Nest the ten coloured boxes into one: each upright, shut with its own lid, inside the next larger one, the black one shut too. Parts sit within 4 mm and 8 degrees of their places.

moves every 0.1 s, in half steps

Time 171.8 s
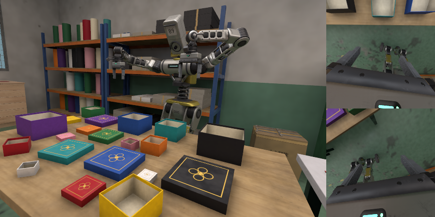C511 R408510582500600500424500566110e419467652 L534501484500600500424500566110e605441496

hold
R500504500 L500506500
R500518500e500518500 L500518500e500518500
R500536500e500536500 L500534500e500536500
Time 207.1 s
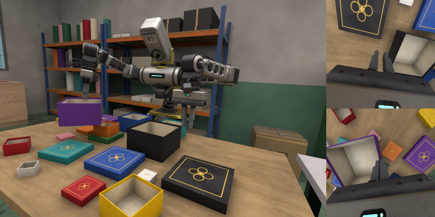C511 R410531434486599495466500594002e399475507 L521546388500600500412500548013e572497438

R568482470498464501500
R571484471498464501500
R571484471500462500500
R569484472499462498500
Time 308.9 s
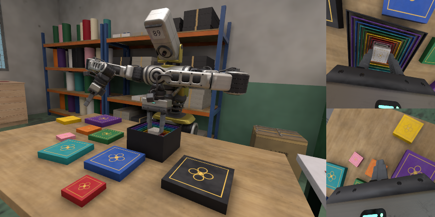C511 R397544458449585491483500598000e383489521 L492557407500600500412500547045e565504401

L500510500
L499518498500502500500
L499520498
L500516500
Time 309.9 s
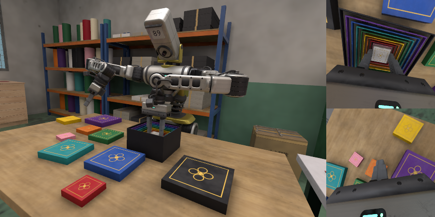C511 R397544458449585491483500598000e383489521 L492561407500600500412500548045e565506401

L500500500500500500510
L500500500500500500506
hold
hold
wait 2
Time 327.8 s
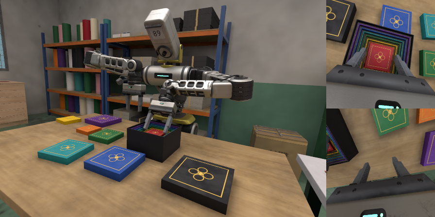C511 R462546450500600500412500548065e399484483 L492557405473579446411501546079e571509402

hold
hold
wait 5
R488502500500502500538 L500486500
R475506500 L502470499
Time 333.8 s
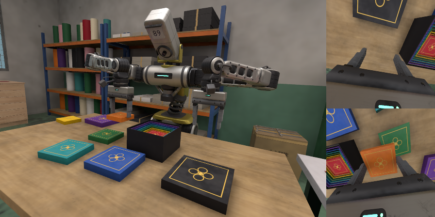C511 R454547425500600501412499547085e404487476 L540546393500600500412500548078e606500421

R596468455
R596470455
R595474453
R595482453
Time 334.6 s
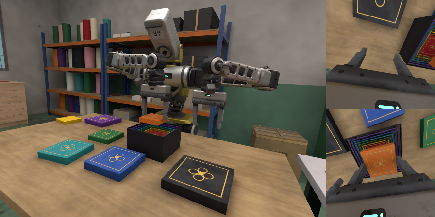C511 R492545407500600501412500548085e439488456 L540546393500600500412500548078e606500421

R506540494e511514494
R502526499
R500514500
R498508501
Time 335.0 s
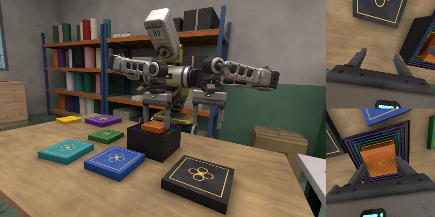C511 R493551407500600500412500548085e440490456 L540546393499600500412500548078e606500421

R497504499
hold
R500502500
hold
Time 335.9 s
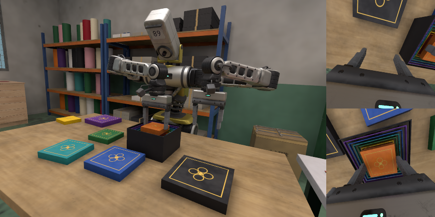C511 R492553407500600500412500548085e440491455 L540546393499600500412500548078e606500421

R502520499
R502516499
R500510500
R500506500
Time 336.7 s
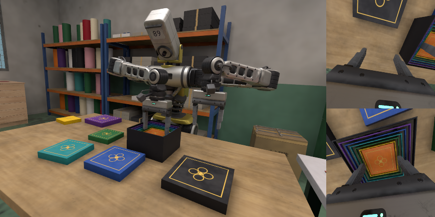C511 R493557407499600500412499548092e440493455 L540546393499600500412500548078e606500421

hold
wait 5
R500486500 L509500495
R498472501 L518500490
R489448506 L530500484
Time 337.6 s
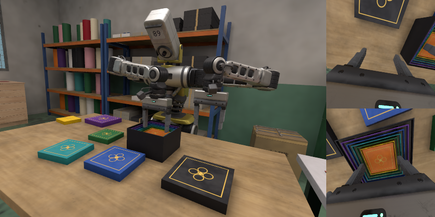C511 R492554407499600500412499548092e440492455 L541546392499600500412500548078e607500422

R476436515 L539500479
R447448531502502499500 L535500481499500498500
R423474547502502499518 L523500488
R409498554 L511500494
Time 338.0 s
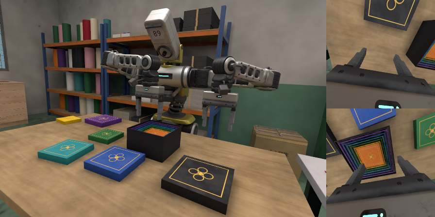C511 R482544413500600500413500549100e428486460 L548546389500600499412500548078e610500425

R407510555500502500500
R407514555
R407516555
R407516555502502499500e423502567
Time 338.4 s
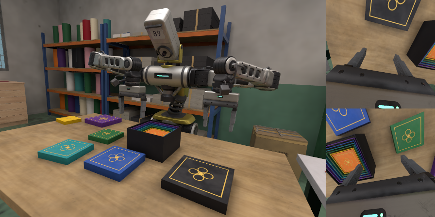C511 R462546425500600499413500550110e408486472 L549546388500600499412500548078e610500426

R407516555
R407514555501502502500
R407516555501502502500
R409514554
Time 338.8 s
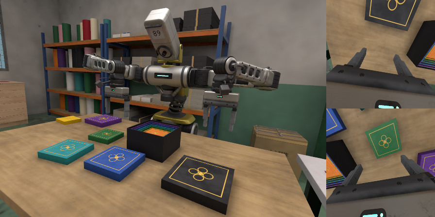C511 R442550437500600499414500551110e393488489 L549546388500600499412500548078e610500426

R409514554502502499500
R408514557
R407514555501502502500e468508595
R409514554501502502500
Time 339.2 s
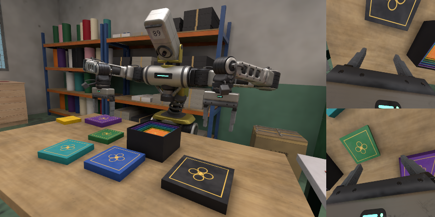C511 R423553449500600500415500552110e384491510 L549546388500600499412500548078e610500426

R409514554
R407514555500502500500
R407514555
R409514554501502502500
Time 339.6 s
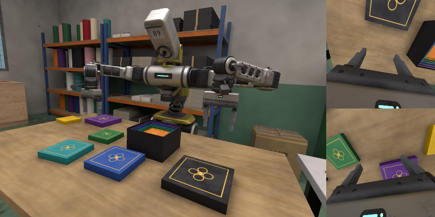C511 R403556460501600499415501553110e382495530 L549546388500600499412500548078e610500426

R409514554503502501500
R409514554
R407514555500502500500
R407514555
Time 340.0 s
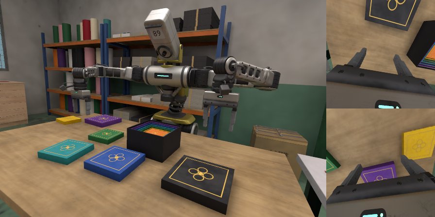C511 R383559472501600500416501554110e383498544 L549546388500600499412500548078e610500426

R409514554501504502500
R411516551
R417518548
R435516540
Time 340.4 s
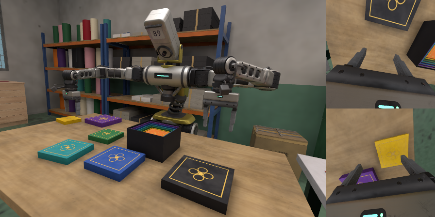C511 R364562484501600500417500555110e385500552 L549546388500600499412500548078e610500426

R454514528500502500500
R474512514
R486510508
R493506504
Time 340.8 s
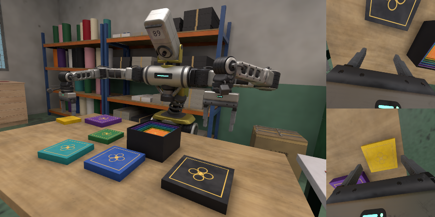C511 R357565488501600500417501556110e386500553 L549546388500600499412500548078e610500426

R496504502
R500504500
hold
hold
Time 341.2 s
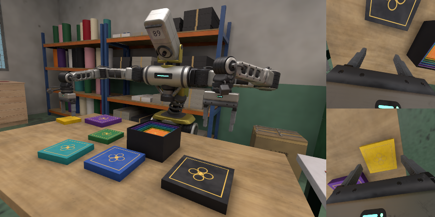C511 R357566488501600500417500556110e386501553 L549546388500600499412500548078e610500426

hold
hold
R500510500498500501500
R500520500
R500526500
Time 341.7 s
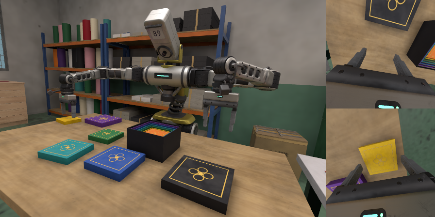C511 R357568488500600500417500556110e386501553 L549546388500600499412500548078e610500426

R500524500
R500520500
R500514500
R500508500
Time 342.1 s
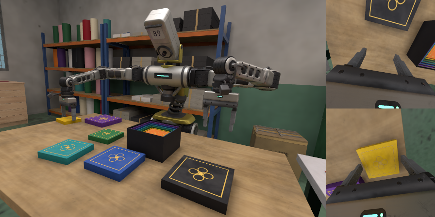C511 R357572488500600500417500556110e386501552 L549546388500600499412500548078e610500426

R500506500
hold
hold
R500500500500500500485
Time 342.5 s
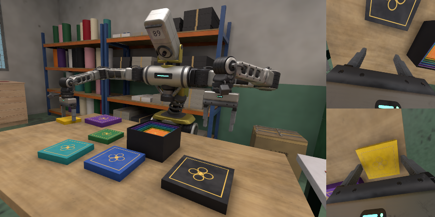C511 R357573488500600500417500556110e386501552 L549546388500600499412500548078e610500426

hold
hold
hold
R500498500
R500486500
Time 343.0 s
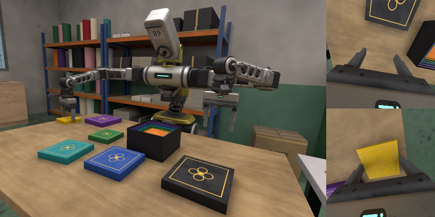C511 R357573488500600500417500556099e386501552 L549546388500600499412500548078e610500426

R504472498
R519456489
R539444476500498500500
R560446463
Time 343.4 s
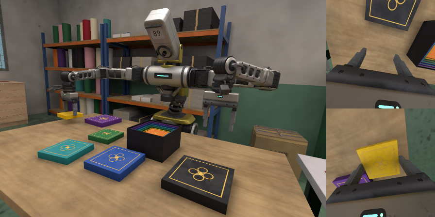C511 R363563485500600499417500556099e386500553 L549546388500600499412500548078e610500426

R575458454500498500500e494486481 Le500502500
R586472449e492486468
R589478447e491486462
R591484446502498499500e490488453 Le500496500
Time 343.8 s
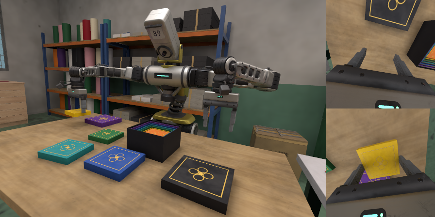C511 R381557474499600500416500555099e384498547 L549546388500600499412501548078e610501426

R593484445e488486440
R595486444499498498500e490484432
R595486444e493482433
R593486445499496498500
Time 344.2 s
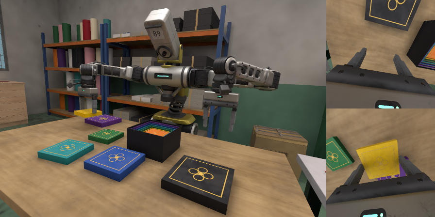C511 R401554462500600500416500554099e382494533 L549546389500600499412501548078e610500426

R593486445
R593484445
R593484445500498500500
R593486445
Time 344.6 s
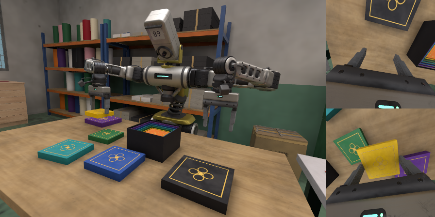C511 R419551451500600500415500552099e383491514 L549546388500600499412501548078e610500426

R592486443499498498500e529478407
R593486445499498498500
R593484445
R593486445498498501500
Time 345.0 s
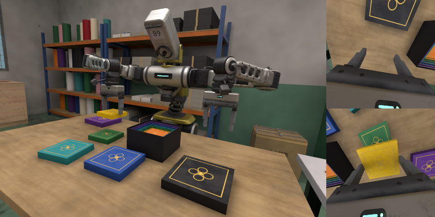C511 R439547439500600500414500551099e391487493 L549546388500600499412501548078e610500426

R593486445497496499500
R593486445
R593484445499498498500e573486424
R593484445500498500500e580486429
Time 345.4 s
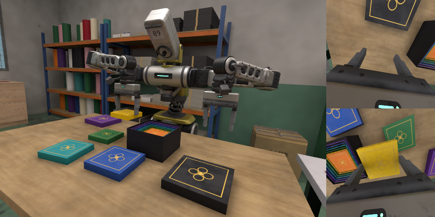C511 R461544426500600500413500550099e405485475 L549546388500600499412501548078e610500426

R592486443e584490436
R593488445499498498500
R591490446
R588502448498498501500
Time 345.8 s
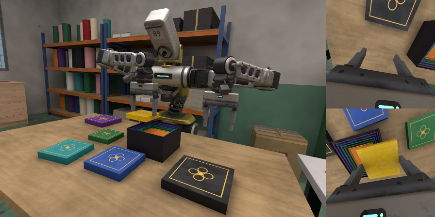C511 R479542415500600500413500549099e424484462 L549546388500600499412501548078e610500426

R581514452498498501500
R558526464
R533534477
R514530488
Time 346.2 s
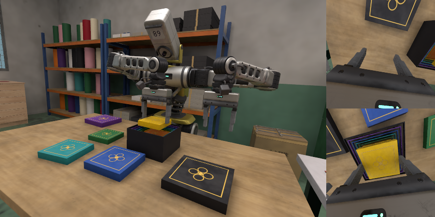C511 R492547407500600500412500548099e439488456 L549546388500600499412501548078e610500426

R504522495
R499512498
R500508500
hold
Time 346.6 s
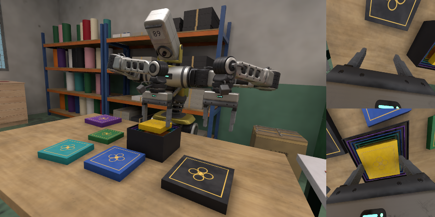C511 R493550407500600499412500548099e440489456 L549546388500600499412500548078e610500426

R500502500
hold
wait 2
R498508501
R498516501503500501500
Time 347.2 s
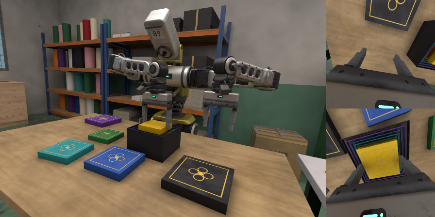C511 R492551407500600500412500548099e440490456 L549546388500600499412500548078e610500426

R500520500
R500520500
R500516500
R500510500
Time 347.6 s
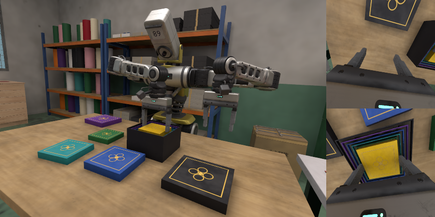C511 R492555407499600500412499548099e440492455 L549546388500600499412500548078e610500426

R501508502
R500506500500500500510
R500506500500500500507
hold
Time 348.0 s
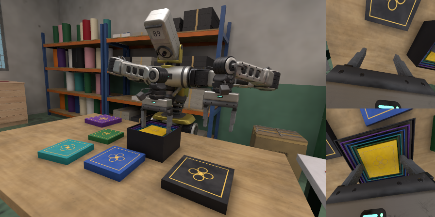C511 R493556407500600500412500548106e440493455 L549546388500600499412500548078e610500426

hold
hold
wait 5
R500488500 L489500504500500500460
R496472502 L473500510500498500460
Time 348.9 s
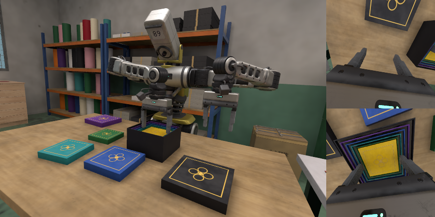C511 R493555407500600500412499548106e440492455 L548546389500600499412500548064e610500425

R483454507 L448502517498498501469
R463446516498498501460 L427502524496498502500
R434464525496498502460 L410502531496498502500e447496454
R412488534496498502460 L401502536496496502500e438492449
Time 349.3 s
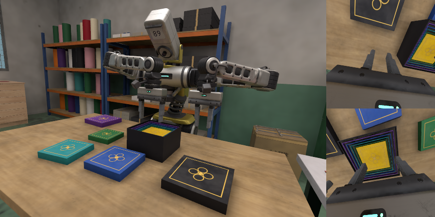C511 R485546410499600498412500547067e431486459 L534546394499600497412501547033e602500418

R401504540496496502466 L397504536496496502500
R399508541496496502500 L397502536497498504500
R399510541496496502500 L398502535497498504500
R401510540496496502500 L398502535495496503500
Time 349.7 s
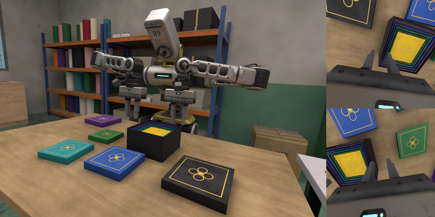C511 R463547419498600495410500544033e411486470 L511547401498600495411500545033e584499406

R401510540495498503500e427496567 L398504535495496503500e400494468
R401510540495498503500 L398504535
R401508540496496502500 L398502535497498504500
R401510540496496502500 L397502536496496505500
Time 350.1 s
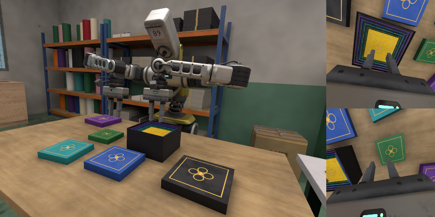C511 R445549426497600491410501543033e396486486 L492547408497600492410501543033e562499400

R400514538496496505500 L398502535495496503500
R403522539 L399502537496498502500
R411534537496498502500 L398504535496498502500e396492514
R421544531496498502500 L402512533495498503500
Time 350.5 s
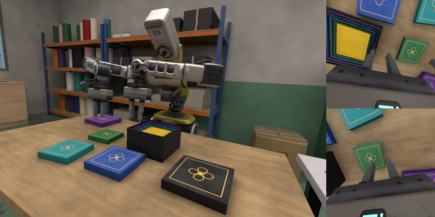C511 R422554436495599488408500540033e386490503 L468548417496599489408501540033e539498401

R446548522496498502500 L421536527496498505500
R472544511e492514523 L447562520
R490532503 L473566508
R497520499 L492556502
